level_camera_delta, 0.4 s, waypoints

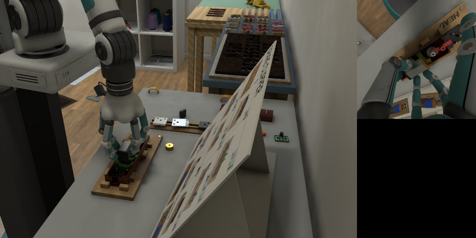R -132 486 718, 0 100 0, 98 0 -21, 31, tips 0 -22 147, 111 -36 129, 14 19 148, -13 20 148, -41 -13 147. Base. Camera 1364, 0 50 87, 100 0 0

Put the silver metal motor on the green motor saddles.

R500506500500502500485t500506497i500500500m498495498r501496499l500500500 B500500500
